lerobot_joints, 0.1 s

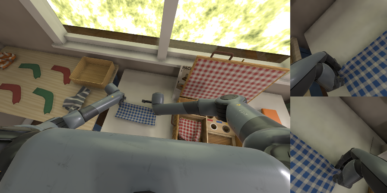R joints 46 26 -101 81 35 -56 98, 415 -37 790, -43 1 -90, 89 -13 -43, 14, tips 17 32 123, 25 62 124, 6 62 125, -13 40 66. L joints 11 35 -47 80 26 -57 30, 446 244 789, -43 11 -90, -89 13 44, 14, tips 17 -32 123, 25 -62 124, 6 -61 125, -13 -40 67. Torso joints 866. Base. Head 6 63. Camera 113 6 1600, 45 5 -89, 10 -99 0
{"right_j1.pos": 45.7, "right_j2.pos": 26.1, "right_j3.pos": -100.5, "right_j4.pos": 80.6, "right_j5.pos": 35.2, "right_j6.pos": -56.1, "right_j7.pos": 97.9, "right_grip.pos": 14, "right_thumb_x.pos": 17.3, "right_thumb_y.pos": 31.9, "right_thumb_z.pos": 123.4, "right_index_x.pos": 24.9, "right_index_y.pos": 62.0, "right_index_z.pos": 124.5, "right_middle_x.pos": 5.6, "right_middle_y.pos": 62.0, "right_middle_z.pos": 124.8, "right_ring_x.pos": -13.1, "right_ring_y.pos": 40.4, "right_ring_z.pos": 66.3, "left_j1.pos": 10.9, "left_j2.pos": 34.6, "left_j3.pos": -46.6, "left_j4.pos": 80.1, "left_j5.pos": 26.5, "left_j6.pos": -56.6, "left_j7.pos": 30.4, "left_grip.pos": 14, "left_thumb_x.pos": 17.3, "left_thumb_y.pos": -31.6, "left_thumb_z.pos": 123.5, "left_index_x.pos": 24.9, "left_index_y.pos": -62.2, "left_index_z.pos": 124.5, "left_middle_x.pos": 5.6, "left_middle_y.pos": -61.2, "left_middle_z.pos": 124.7, "left_ring_x.pos": -13.1, "left_ring_y.pos": -40.0, "left_ring_z.pos": 66.8, "t1.pos": 865.9, "forward.pos": 0.0, "left.pos": 0.0, "turn_left.pos": 0.0, "pan.pos": 5.8, "tilt.pos": 62.9}

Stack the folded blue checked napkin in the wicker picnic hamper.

{"right_j1.pos": 45.7, "right_j2.pos": 26.1, "right_j3.pos": -100.5, "right_j4.pos": 80.5, "right_j5.pos": 35.2, "right_j6.pos": -56.1, "right_j7.pos": 97.8, "right_grip.pos": 14, "right_thumb_x.pos": 17.3, "right_thumb_y.pos": 31.7, "right_thumb_z.pos": 123.5, "right_index_x.pos": 24.5, "right_index_y.pos": 62.2, "right_index_z.pos": 124.7, "right_middle_x.pos": 5.6, "right_middle_y.pos": 61.9, "right_middle_z.pos": 124.8, "right_ring_x.pos": -13.5, "right_ring_y.pos": 40.2, "right_ring_z.pos": 65.9, "left_j1.pos": 11.0, "left_j2.pos": 34.5, "left_j3.pos": -46.6, "left_j4.pos": 79.8, "left_j5.pos": 26.6, "left_j6.pos": -56.6, "left_j7.pos": 30.3, "left_grip.pos": 14, "left_thumb_x.pos": 17.2, "left_thumb_y.pos": -32.1, "left_thumb_z.pos": 123.5, "left_index_x.pos": 24.9, "left_index_y.pos": -61.2, "left_index_z.pos": 124.4, "left_middle_x.pos": 5.6, "left_middle_y.pos": -61.4, "left_middle_z.pos": 124.7, "left_ring_x.pos": -13.2, "left_ring_y.pos": -40.0, "left_ring_z.pos": 67.0, "t1.pos": 865.9, "forward.pos": 0.0, "left.pos": 0.0, "turn_left.pos": 0.0, "pan.pos": 5.7, "tilt.pos": 62.9}
